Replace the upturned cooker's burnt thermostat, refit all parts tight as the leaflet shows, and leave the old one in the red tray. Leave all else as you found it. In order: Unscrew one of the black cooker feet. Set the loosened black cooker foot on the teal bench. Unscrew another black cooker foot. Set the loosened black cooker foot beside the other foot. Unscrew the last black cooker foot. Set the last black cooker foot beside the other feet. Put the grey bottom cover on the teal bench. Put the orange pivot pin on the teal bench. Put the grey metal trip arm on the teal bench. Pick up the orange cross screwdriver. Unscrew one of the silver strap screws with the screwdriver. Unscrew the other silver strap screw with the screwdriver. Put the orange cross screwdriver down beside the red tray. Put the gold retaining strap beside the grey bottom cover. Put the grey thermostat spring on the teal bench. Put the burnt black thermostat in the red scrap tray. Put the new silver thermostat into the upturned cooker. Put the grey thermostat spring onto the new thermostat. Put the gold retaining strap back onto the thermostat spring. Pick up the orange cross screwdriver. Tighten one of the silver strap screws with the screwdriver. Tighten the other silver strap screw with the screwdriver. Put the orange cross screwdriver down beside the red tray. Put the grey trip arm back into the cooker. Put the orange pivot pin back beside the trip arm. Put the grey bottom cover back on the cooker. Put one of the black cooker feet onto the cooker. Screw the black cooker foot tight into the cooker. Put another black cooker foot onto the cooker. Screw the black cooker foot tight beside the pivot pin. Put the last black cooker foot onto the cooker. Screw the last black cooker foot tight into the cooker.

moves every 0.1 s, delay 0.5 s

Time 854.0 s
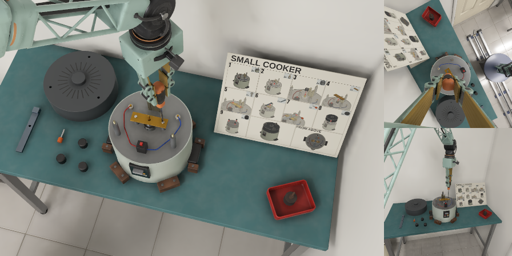C564 R478756397500600498430499428032e402618325

R500500498500460500500
R500500499500460500500
R500500499500461500500
R501500499500460500500
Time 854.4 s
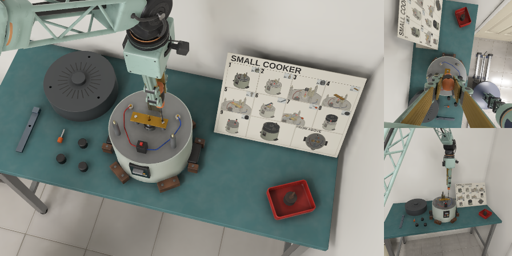C564 R478756396502600498483499401032e402617325

R501500498500460500500
R501500499500460500500
R501499499500460500500
R502499499500460500500
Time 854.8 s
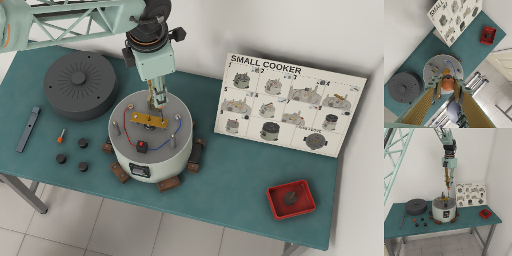C564 R478756396502600500542499409032e401616324

R502499500500460500500
R501500500500460500500
R501500500500460500500
R502500500500460500500
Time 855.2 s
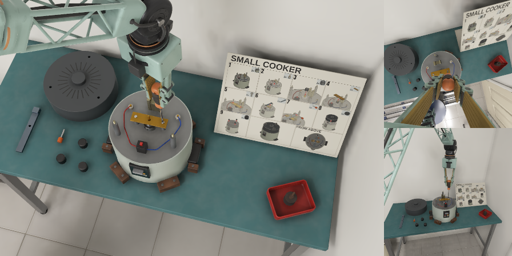C564 R478756395502600501586499449032e401616323

R502500500500460500500
R501500500500460500500
R501500501500460500500
R501500501500460500500
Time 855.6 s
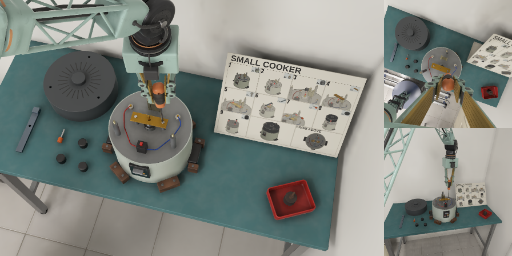C564 R479756395501600502600499506032e402616322

R501500501500463500500
R500499501500477500500
hold
R500500500500499500500
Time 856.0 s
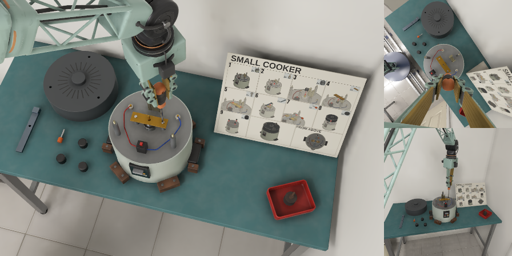C564 R479756395500600502579499562032e403616322

hold
hold
R500500500
R501501501
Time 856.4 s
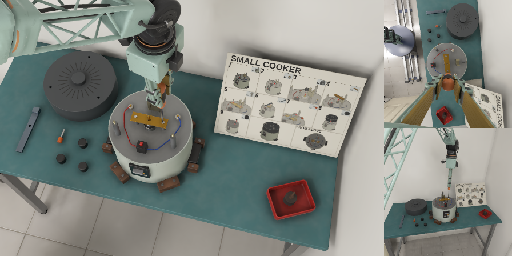C564 R480756396499600502546499589032e404617323

R501505501
R500507500500502500500
R499505499500516500500
R499503499500532500500
R500503499500540500500
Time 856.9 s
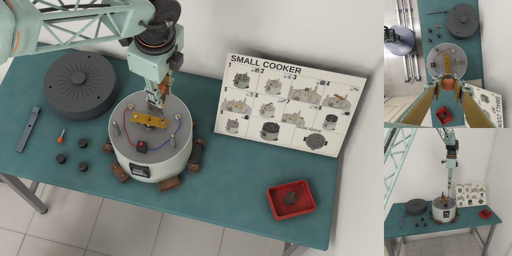C564 R480756396499600502545499589032e404617323

R500503499500541500500
R499503499500540500500
R499503499500541500500
R499503500500541500500
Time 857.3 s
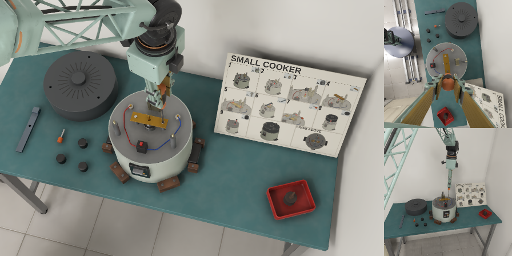C564 R480757396499600502553499585032e404618323

R499503499500540500500
R499503500500540500500
R499503500500541500500
R499503500500541500500
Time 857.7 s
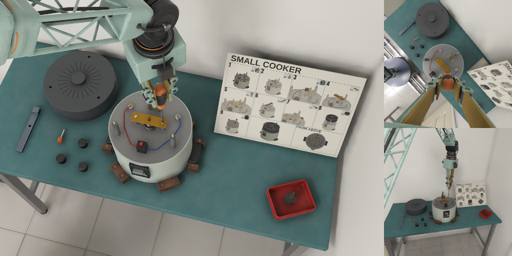C564 R479757395500600502592499540032e403617323

R499503500500541500500
R499503501500541500500
R499503501500541500500
R499503501500540500500
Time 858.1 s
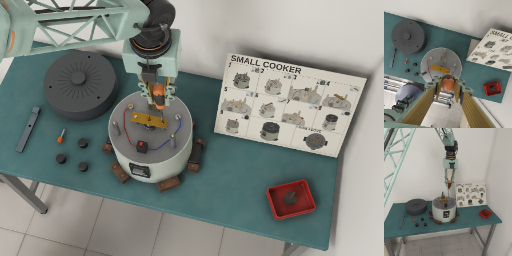C564 R479757395501600502598499482032e402616323

R499503501500540500500
R500503502500541500500
R500503502500541500500
R500503501500540500500
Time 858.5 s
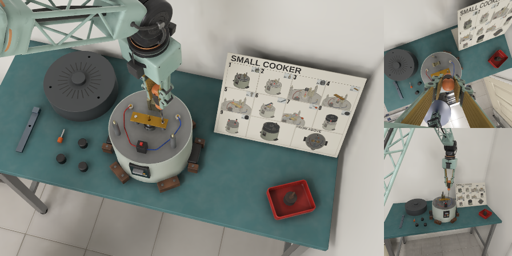C564 R478757395502600501570499429032e402616323

R500503501500540500500
R500503501500541500500
R500503501500541500500
R500503501500541500500
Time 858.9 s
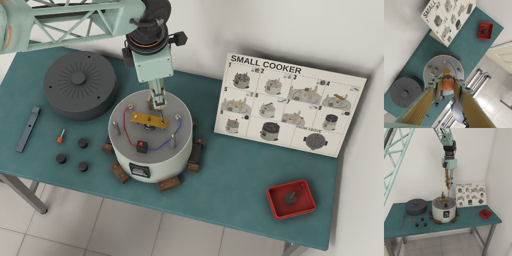C564 R478757396502600500518499402032e402617324

R501503501500540500500
R501503501500540500500
R501503501500541500500
R501503501500541500500
